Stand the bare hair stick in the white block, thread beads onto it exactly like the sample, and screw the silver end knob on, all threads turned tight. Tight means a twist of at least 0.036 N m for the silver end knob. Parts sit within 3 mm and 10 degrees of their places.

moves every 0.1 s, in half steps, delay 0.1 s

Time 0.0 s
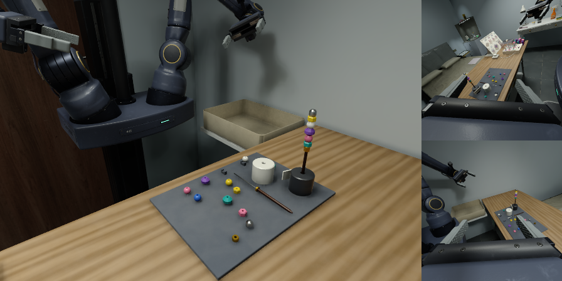C526 R426512398590532529529504404110e360455448 L524516469472528408417541538110e479454535

hold
B505500500
B518500500
B534500499
B545500499
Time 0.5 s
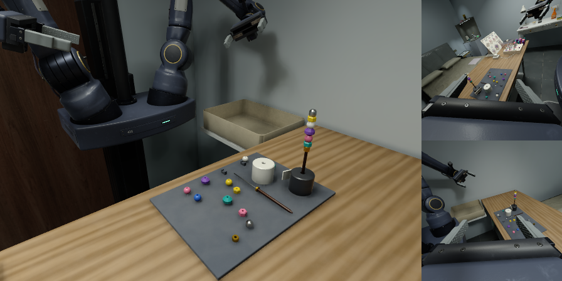C526 R430512393591532528529503404110e364455443 L528516464472528408417542538110e484454529

R505502493 L505502493 B546500499
B538500500
B523500500
hold
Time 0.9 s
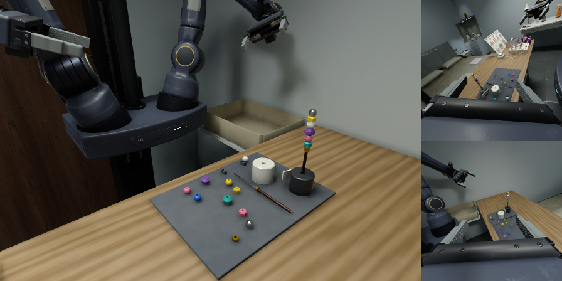C526 R441512379590532529529504404110e374455431 L539516450471528408417541539110e493454517

hold
hold
hold
hold
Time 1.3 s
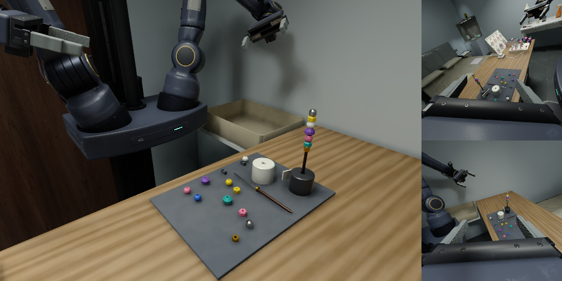C526 R440512381590532528529504404110e374455431 L538516451471528408417541538110e493453517

hold
hold
R508506501495496502460
R519516501488490504460
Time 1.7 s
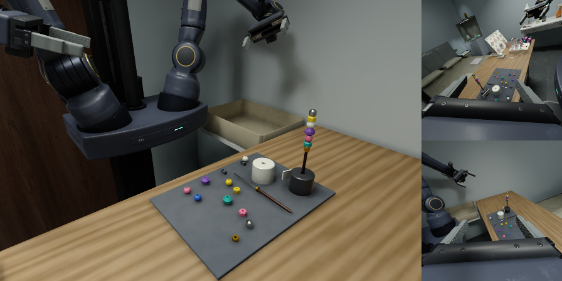C526 R440512380590532529529504404110e374455430 L539516451471528408417541538110e494454517

R533528502481484505460
R544538502476480508460
R551542502471478508460
R552544503469476507460
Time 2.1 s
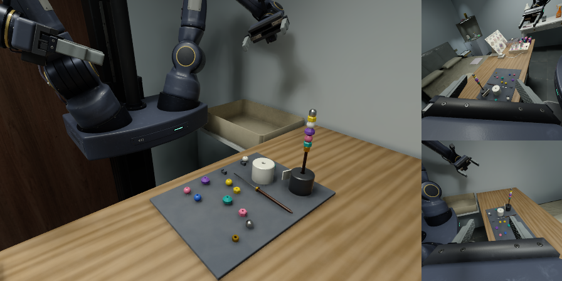C526 R448519380585541534541491409071e375455425 L539516451471528408417541538110e493454517

R552542503469476507460
R551542500469478509500
R551544500469478509500
R551544500470478510500
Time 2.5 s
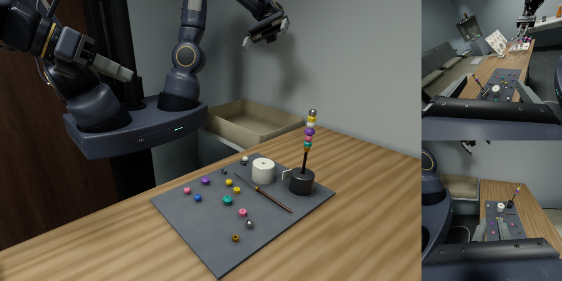C526 R459528380575554537557475422024e379455416 L539516451471528408417541538110e493454517

R551544500470476510500
R549542500469476507500
R551542500469476507500
R552542499469478509500
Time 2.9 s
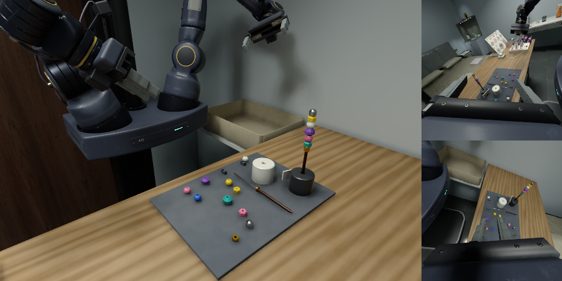C526 R470538380564567537572464440024e385456407 L539516451471528408417541538110e493454517

R552542499469478509500
R550542498469478507500
R550542498469476507500
R550542498469476509500
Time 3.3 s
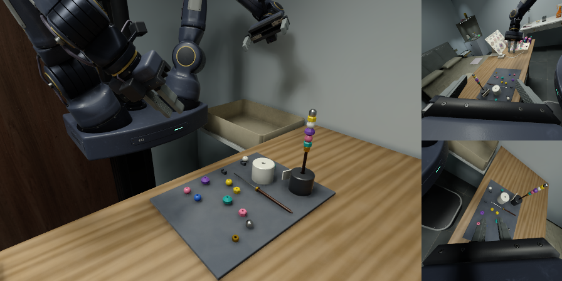C526 R482547380554579531583458462024e394458399 L539516451471528408417541538110e493454517

R552542499469478509500
R553540497469478507500
R551540496471476508500
R551540496469476507500
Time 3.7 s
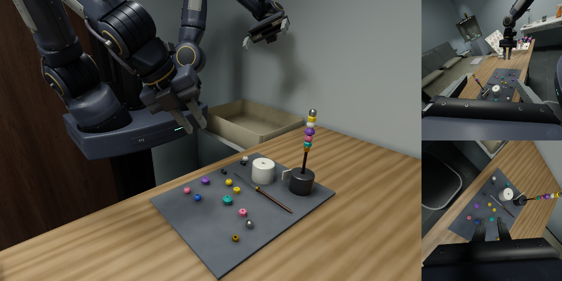C526 R493556379543588520590458487024e407460394 L539516451471528408417541538110e493454517

R549540495469478507500
R550540498469478507500
R553540497469476509500
R552538494469478509500
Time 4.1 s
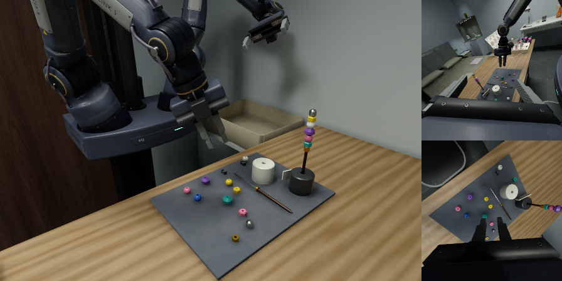C526 R504565378535593507593464511024e423463394 L539516451471528408417541538110e493453517

R552540494469476509500
R553540495469476507500
R552538494471478508500
R552538494469478507500
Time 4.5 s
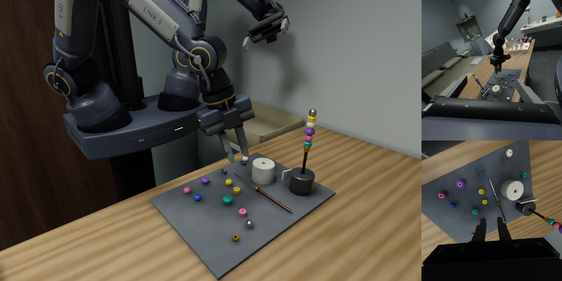C526 R516574376528596492591476534024e439467398 L539516451471528408417541538110e493453517

R552536494469476507500
R553538497469476507500
R549536495471478508500
R545534496474480507500
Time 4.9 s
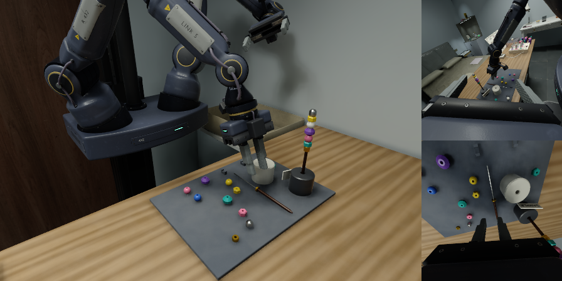C526 R527582375525594476584491553024e455474406 L539516451471528408417541538110e493453517

R529532496481486504500
R513528499491494501500
R503516499
hold
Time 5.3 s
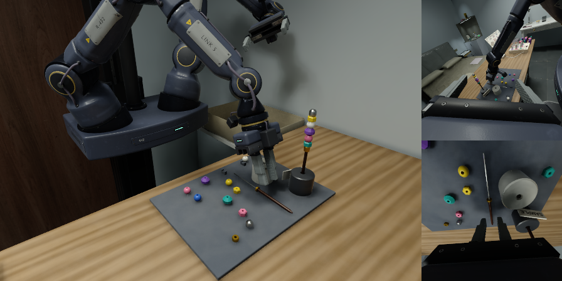C526 R533589374524591468580500560024e464481412 L539516451471528408417541538110e493453517

hold
R496498500
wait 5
R496496500
hold
hold
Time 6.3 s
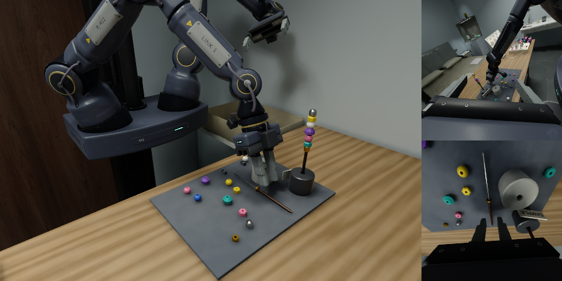C526 R533589374524591468580500560024e465481413 L539516451471528408417541538110e493453517

hold
R499512497
R500524496
R498532493
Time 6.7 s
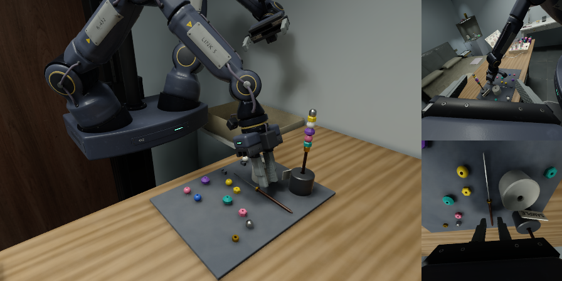C526 R533591374524591468580500560024e465482413 L539516451471528408417541538110e493453517

R498532493
R497528497
R498520499
R500510500
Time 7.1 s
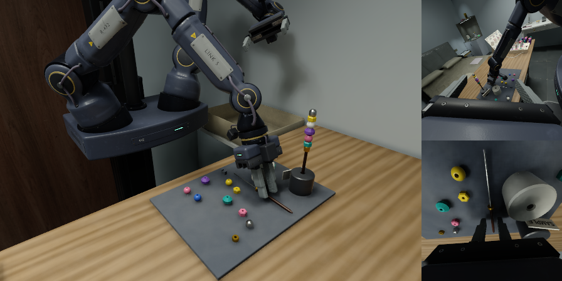C526 R533597373524591468580500560024e468486412 L539516451471528408417541538110e493453517

R498504499
hold
R497498501500500500476
hold
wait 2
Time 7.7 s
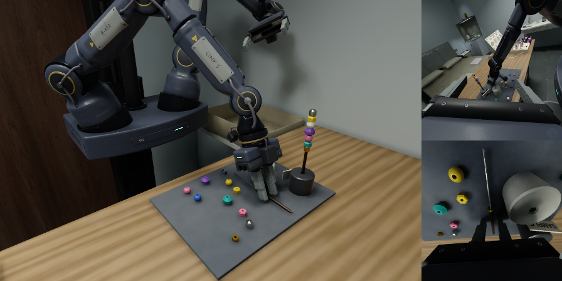C526 R533598373524591468580500560024e469487412 L539516451471528408417541538110e493453517

hold
hold
hold
hold
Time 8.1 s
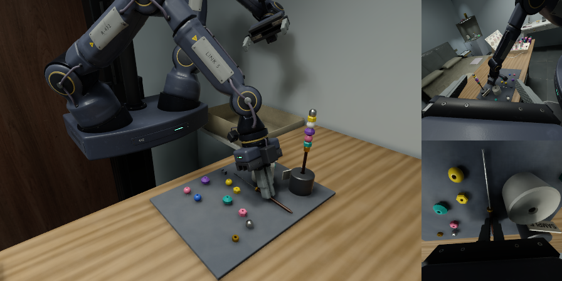C526 R533598373524591468580500560006e469487412 L539516451471528408417541538110e493453517

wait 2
R497480501
R497460501
R497434507511506500500
R493420512522516498500
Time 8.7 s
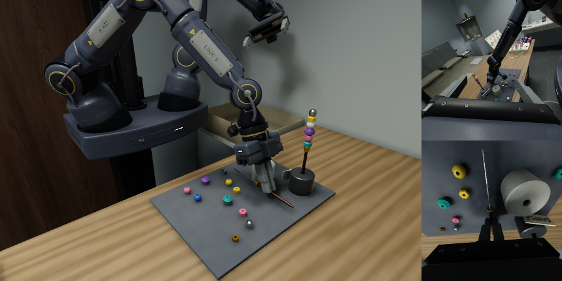C526 R533593373524592468580500560006e467485412 L539516451471528408417541538110e493453517

R495424513529520498500
R494446515530520499500
R496468516533520498500
R496482516531522497500
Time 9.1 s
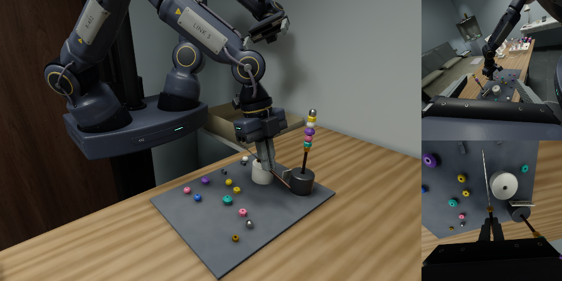C526 R533579376522596484588487547006e458478405 L539516451471528408417541538110e493454517

R496490516531522497500
R497488518531522497500
R496488516531520497500
R496488516533520498500
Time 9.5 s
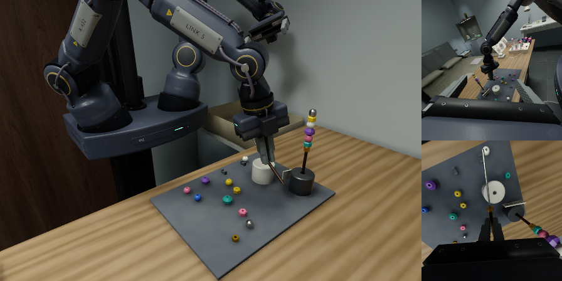C526 R532577380523597503593477528006e455479398 L539516451471528408417541538110e493454517

R496490516531520497500
R496488516531522497500
R496486516531522497500
R499486515531520497500
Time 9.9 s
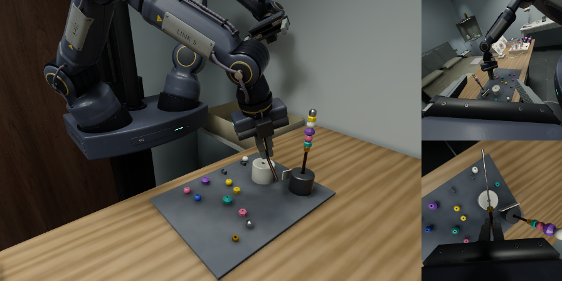C526 R532575383527594521595471507006e451480391 L539516451471528408417541538110e493453517

R499488515531520497500
R499488515531522497500
R498486516531522497500
R497484514531520497500
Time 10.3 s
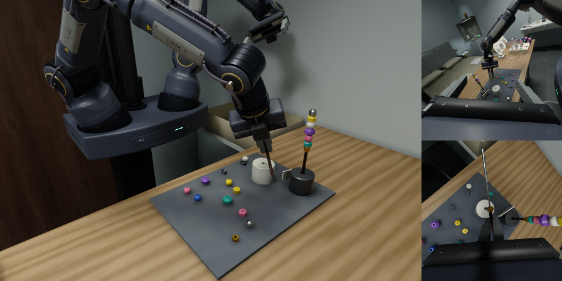C526 R532572386533587537594470485006e448482385 L539516451471528408417541538110e493453517

R497486514531520497500
R499486515533522498500
R499486515531522497500
R499484513531520497500
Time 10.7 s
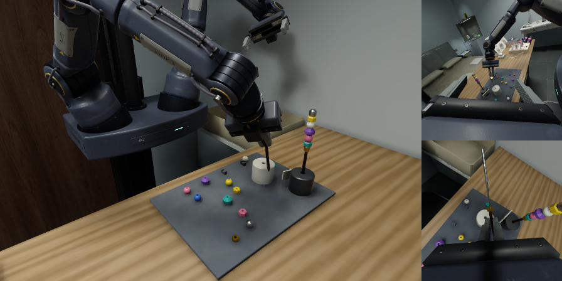C526 R533570389542576550590474464006e444484380 L539516451471528408417541538110e493453517

R499484513531520497500
R499484513531520497500
R499484513531522497500
R498484512531522497500
